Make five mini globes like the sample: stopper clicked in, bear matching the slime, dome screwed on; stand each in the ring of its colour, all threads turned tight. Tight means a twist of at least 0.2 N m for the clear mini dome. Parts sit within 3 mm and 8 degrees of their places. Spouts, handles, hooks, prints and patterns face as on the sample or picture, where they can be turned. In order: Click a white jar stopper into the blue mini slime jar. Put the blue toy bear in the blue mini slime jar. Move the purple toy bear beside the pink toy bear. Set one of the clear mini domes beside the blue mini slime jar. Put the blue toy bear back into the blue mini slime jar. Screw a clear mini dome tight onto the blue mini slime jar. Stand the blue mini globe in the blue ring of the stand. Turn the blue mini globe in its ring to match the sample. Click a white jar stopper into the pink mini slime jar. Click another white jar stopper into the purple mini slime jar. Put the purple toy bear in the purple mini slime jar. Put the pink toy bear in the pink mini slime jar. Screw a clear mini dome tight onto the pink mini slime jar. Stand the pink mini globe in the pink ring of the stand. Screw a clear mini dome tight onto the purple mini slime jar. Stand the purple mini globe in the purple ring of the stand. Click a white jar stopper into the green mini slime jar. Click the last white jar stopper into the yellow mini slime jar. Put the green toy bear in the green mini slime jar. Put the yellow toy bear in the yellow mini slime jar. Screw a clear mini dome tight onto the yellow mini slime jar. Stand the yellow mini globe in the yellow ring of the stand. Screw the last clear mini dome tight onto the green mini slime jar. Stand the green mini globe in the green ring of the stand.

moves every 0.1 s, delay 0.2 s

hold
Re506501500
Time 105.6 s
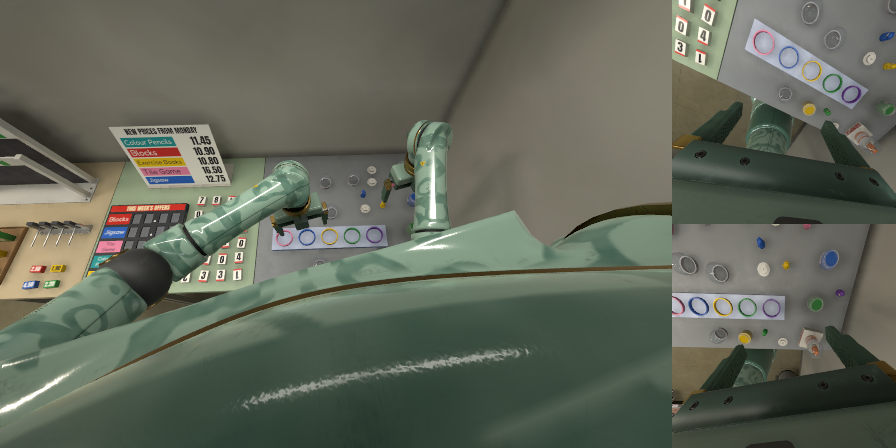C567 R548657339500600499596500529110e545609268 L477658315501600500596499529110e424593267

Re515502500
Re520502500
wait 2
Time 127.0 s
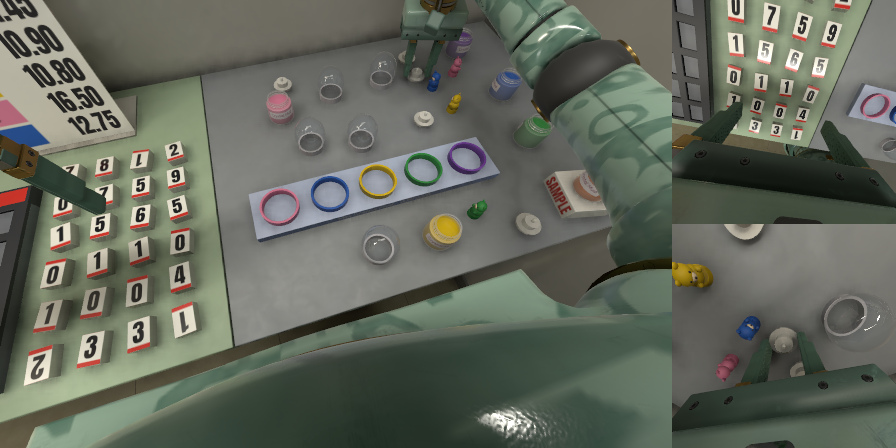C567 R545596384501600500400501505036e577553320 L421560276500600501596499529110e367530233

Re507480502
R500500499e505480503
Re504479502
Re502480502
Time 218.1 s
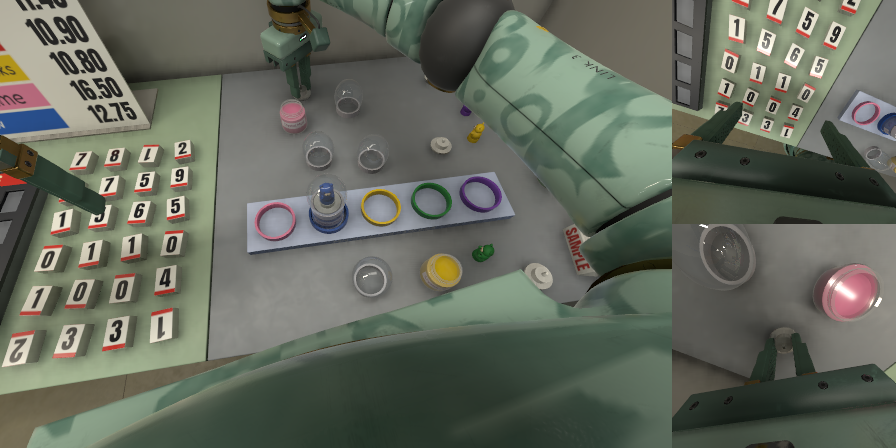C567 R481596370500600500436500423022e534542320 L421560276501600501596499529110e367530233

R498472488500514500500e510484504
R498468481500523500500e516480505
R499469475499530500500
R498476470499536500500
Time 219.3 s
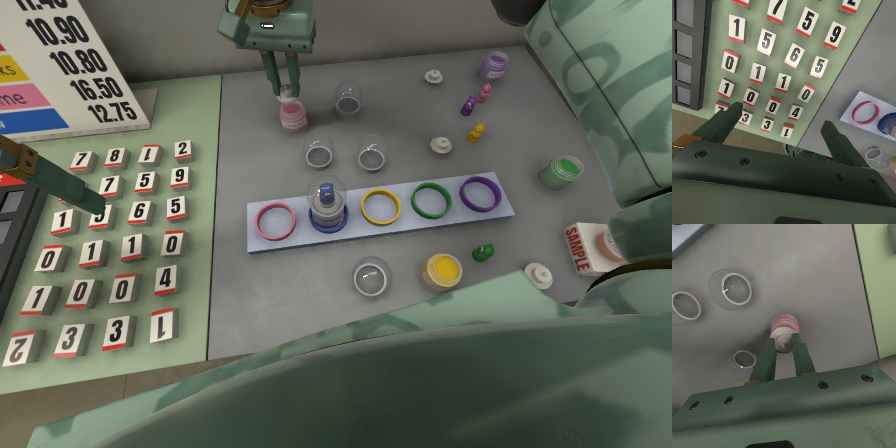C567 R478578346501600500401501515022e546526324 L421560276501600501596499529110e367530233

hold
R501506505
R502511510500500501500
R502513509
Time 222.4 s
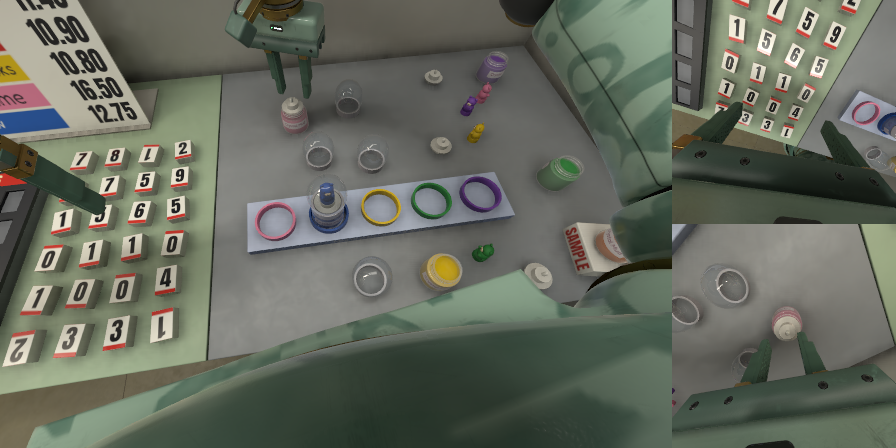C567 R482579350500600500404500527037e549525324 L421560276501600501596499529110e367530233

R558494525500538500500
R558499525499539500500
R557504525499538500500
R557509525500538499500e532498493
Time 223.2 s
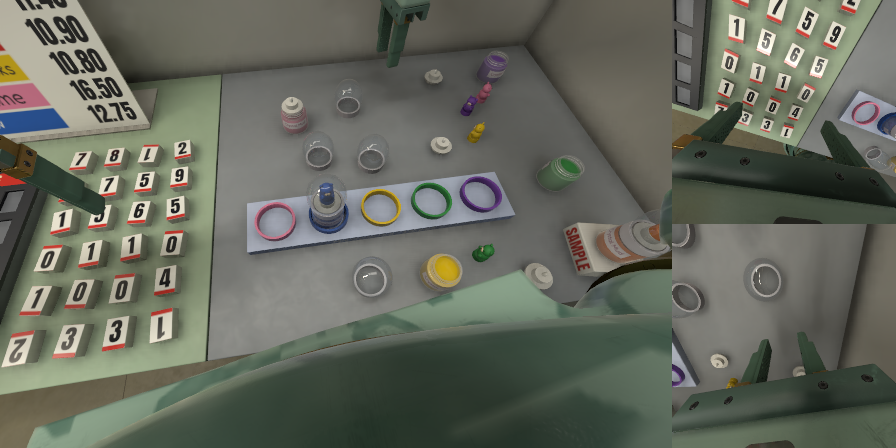C567 R524577368500600500469500595037e580520321 L421560276501600501596499529110e367530233

R548519521500532499500
R537515516501525500500
R525509510501516500500
R512504504500508500500
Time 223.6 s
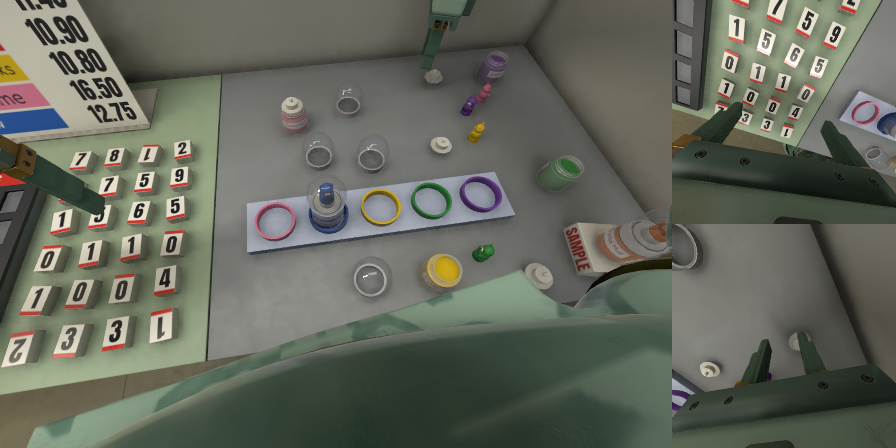C567 R549585379500600499526501596037e588524319 L421560276501600501596499529110e367530233

R503501501
hold
hold
R500510499
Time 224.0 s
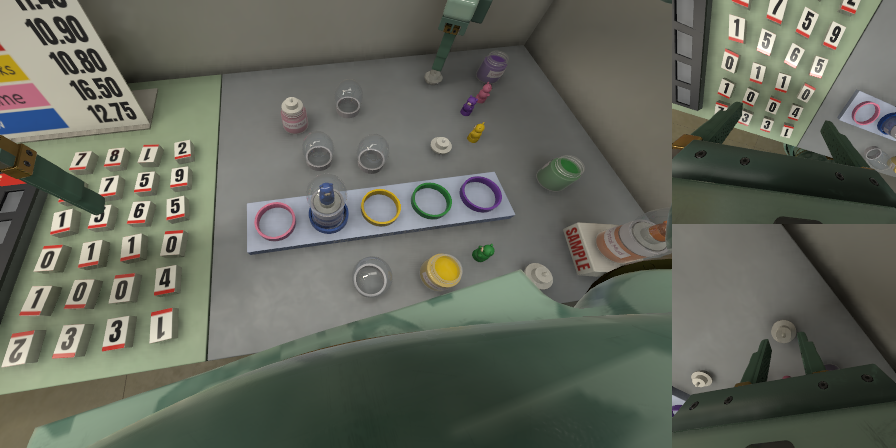C567 R556588382500600499541501591037e589526318 L421560276500600501596499529110e367530233

R500519500501500499500e498505501
R500520500
R500512499
R500506499
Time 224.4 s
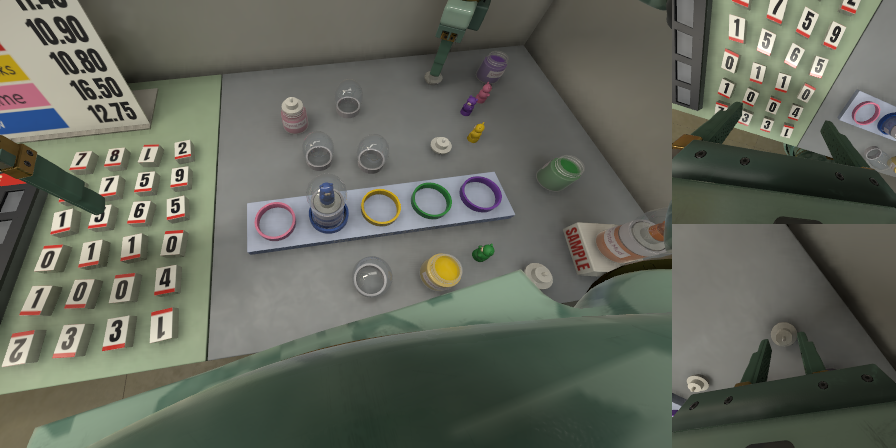C567 R556591382500600500541500591037e589527318 L421560276500600501596499529110e367530233

hold
hold
hold
R501499499500500500463
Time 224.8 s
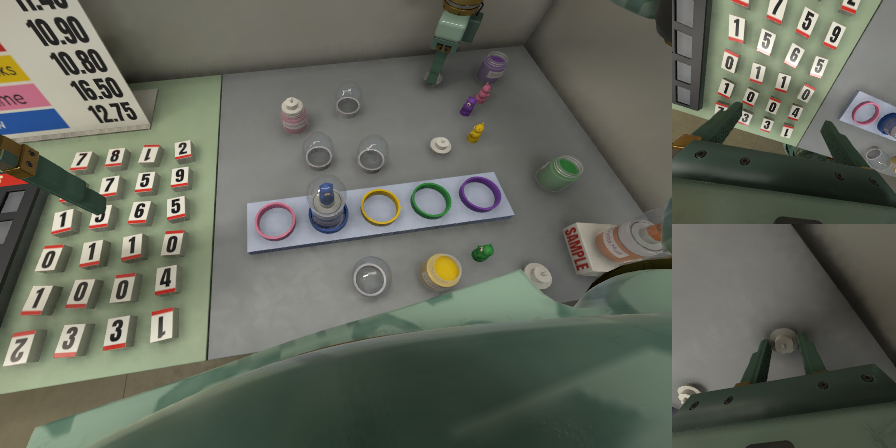C567 R555596382501600500541499591037e588529319 L421560276500600501596499529110e367530233

hold
hold
hold
R500496500
R501491500
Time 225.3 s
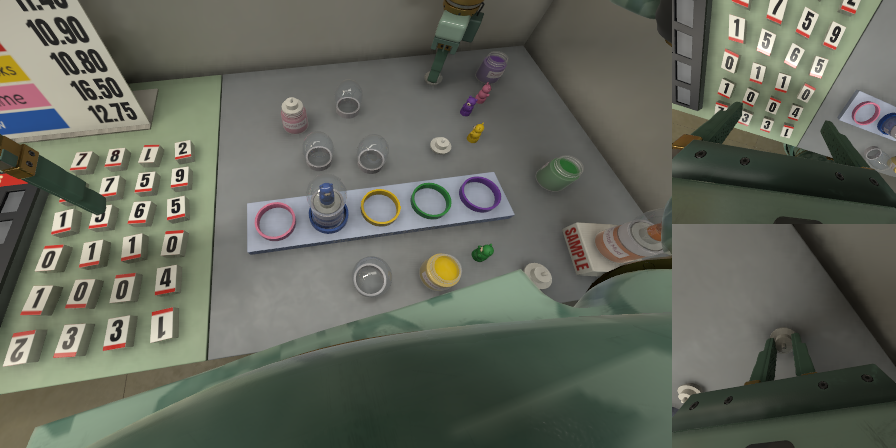C567 R555596382501600500541500591022e588529319 L421560276500600501596499529110e367530233

R508483501
R518475502500501500500
R529471504499502501500
R539471506499502500500
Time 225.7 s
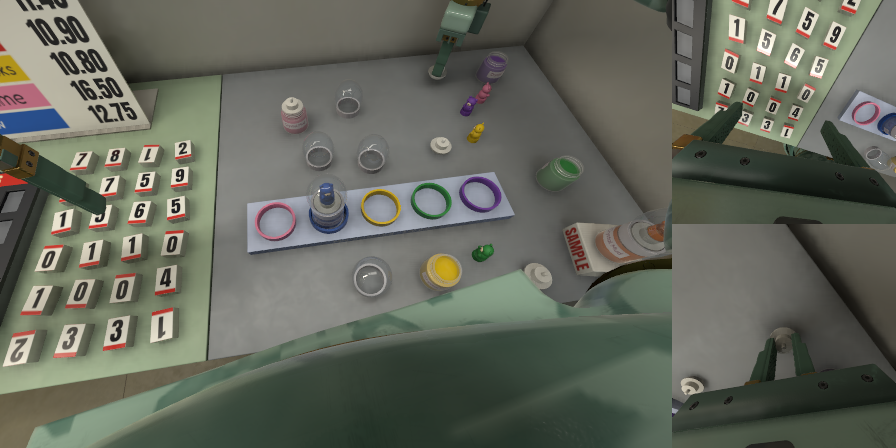C567 R557593382501600500541499591022e589527318 L421560276501600501596499529110e367530233

R545476507500503500500
R546482507500503500500
R541488505
R530494504500502499500
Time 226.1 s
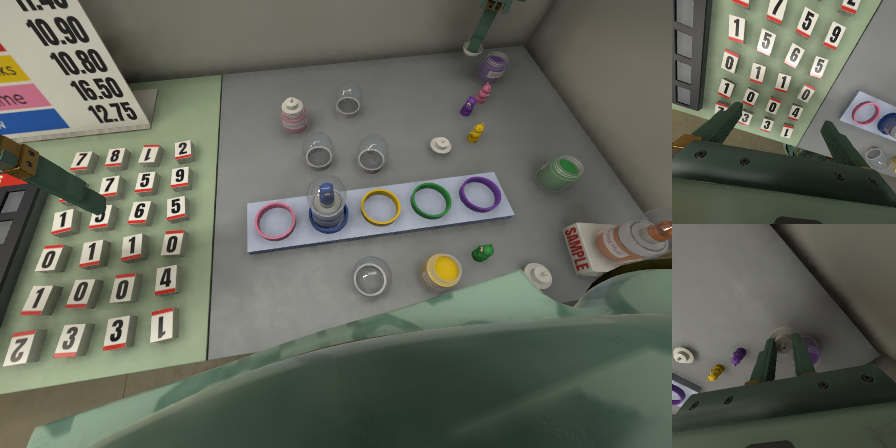C567 R571581385500600500544500590022e594524316 L421560276501600501596499529110e367530233

R518498502
R507500501
hold
hold
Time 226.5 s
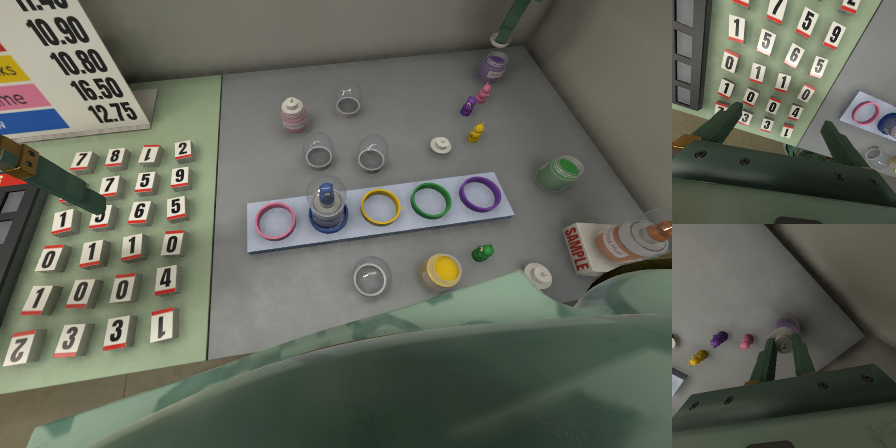C567 R585578386500600499546501589022e595524315 L421560276501600501596499529110e367530233

hold
R505505497
R510510494
R509513495
R504512498
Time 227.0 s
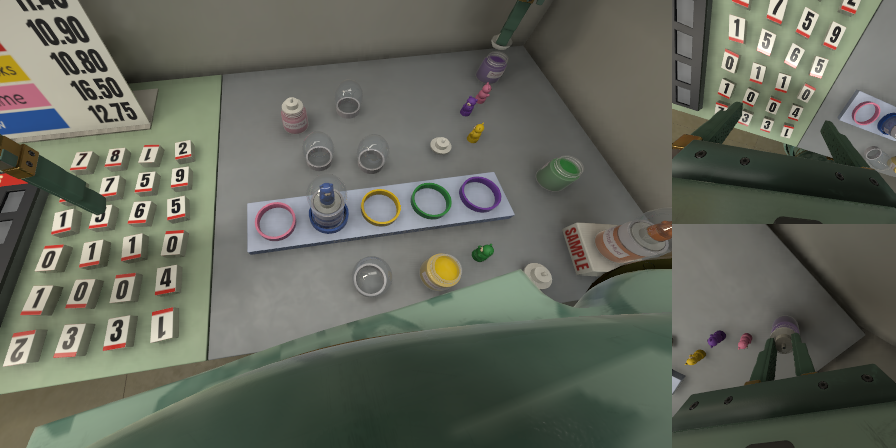C567 R586580386500600499547500589022e596524315 L421560276501600501596499529110e367530233

R500512499e501502500
R500512499
R500512499
R500513499
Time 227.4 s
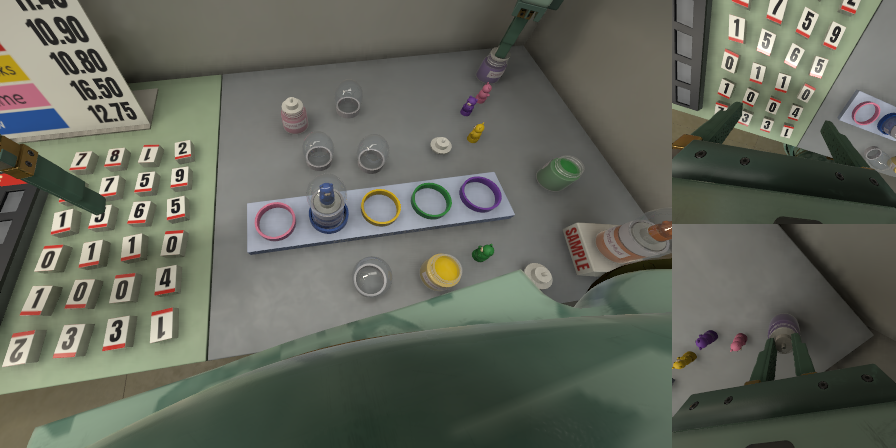C567 R588585385501600499546500589022e598526314 L421560276501600501596499529110e367530233

R500517500
R500519500
hold
R501517500
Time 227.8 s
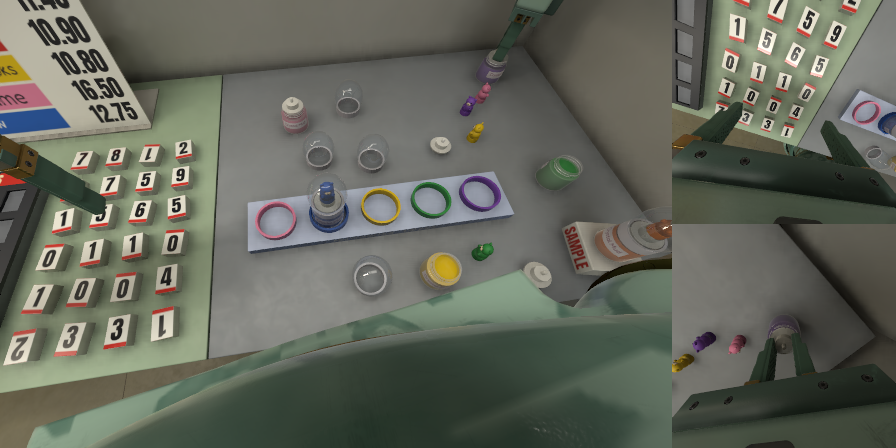C567 R588586386500600500546499589022e598527315 L421560276501600501596499529110e367530234

R501509500
R501502500
R500501500
hold
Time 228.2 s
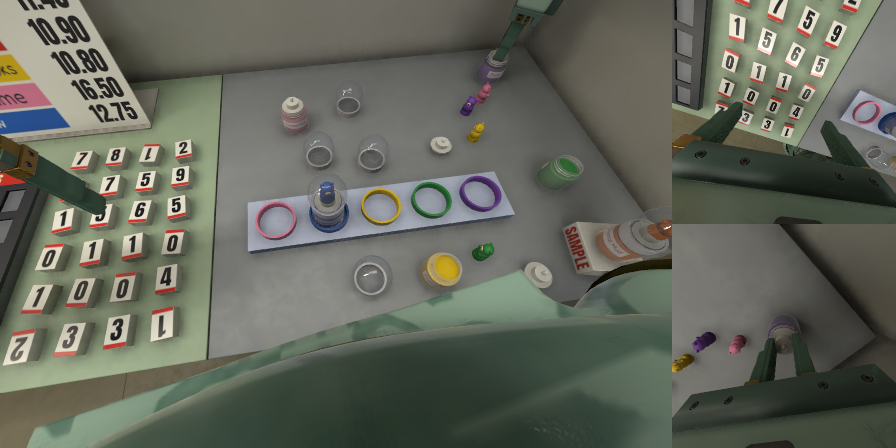C567 R588586385500600500547500589022e598527314 L421560276501600501596499529110e367530233

R500501499
hold
R500500499500500500515
hold
hold
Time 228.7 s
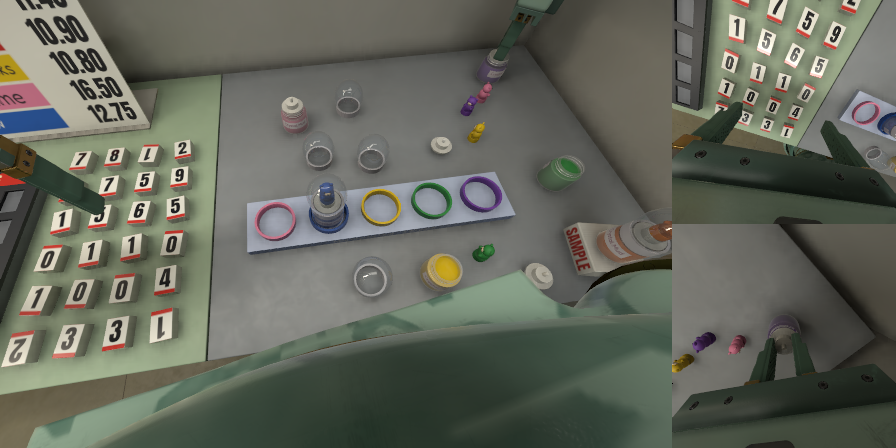C567 R588586385500600500547500589022e598527313 L421560276500600501596499529110e367530233

hold
hold
R501495500
R500489499
R496480495500501500500
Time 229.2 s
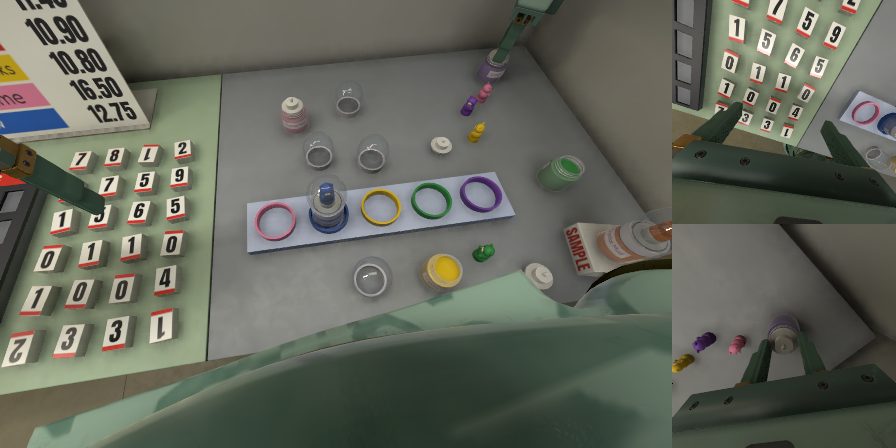C567 R588586385500600500547500589037e599527313 L421560276500600501596499529110e367530233

R493476488500502500500
R486480478500505500500
R480490469500507500500
R476501463500508500500e523493481
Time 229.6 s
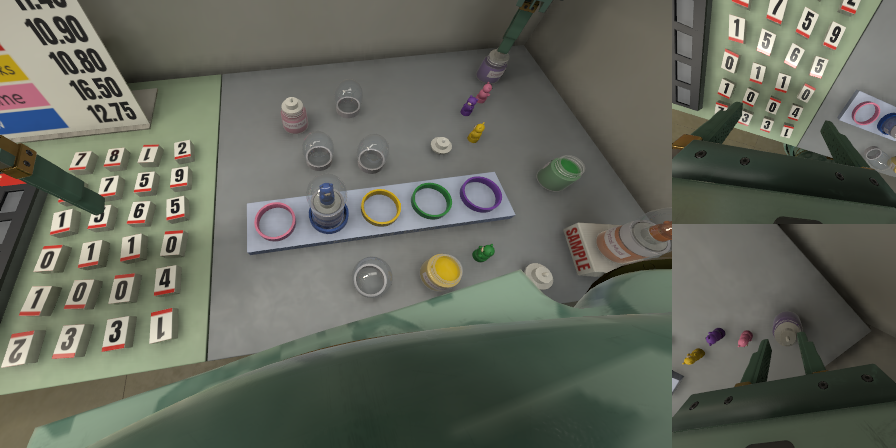C567 R586579383500600500548500588037e601524312 L421560276500600501596499529110e367530233

R475510460499509501500
R475516460499509501500
R478518464499508501500
R482515473499506501500
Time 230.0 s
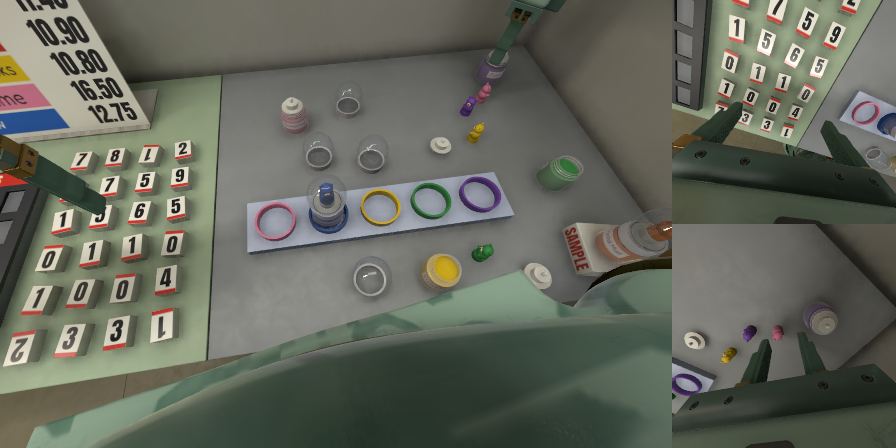C567 R577579369501600501557499582037e610521304 L421560276500600501596499529110e367530233

R488510481499504500500
R494506490
hold
hold
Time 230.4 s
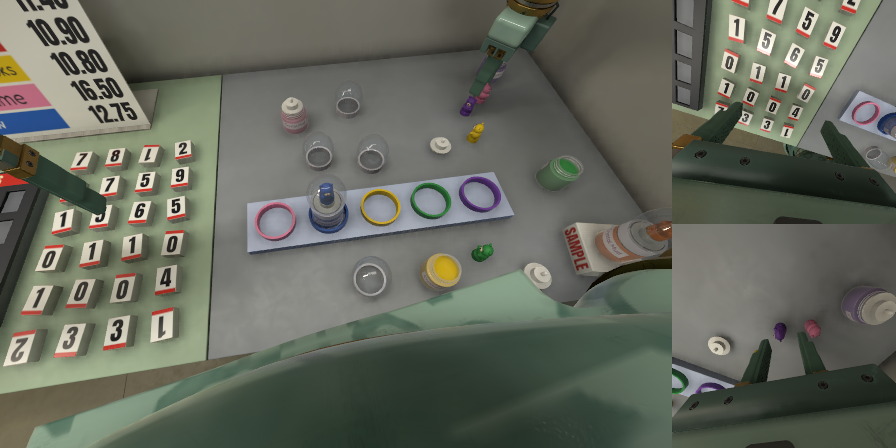C567 R570585358500600500565500576037e614523301 L421560276501600501596499529110e367530233

hold
R500499499500500501505
hold
hold
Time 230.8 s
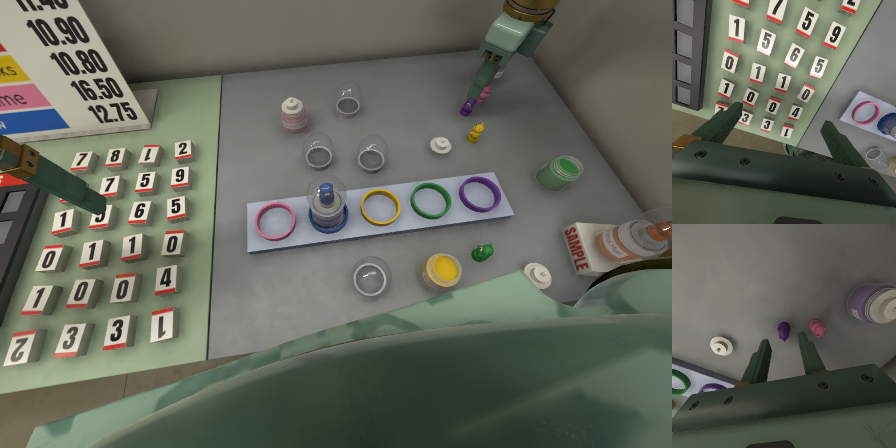C567 R569585357500600500565500576037e614523301 L421560276500600501596499529110e367530233

hold
hold
hold
R500502500
R500511500
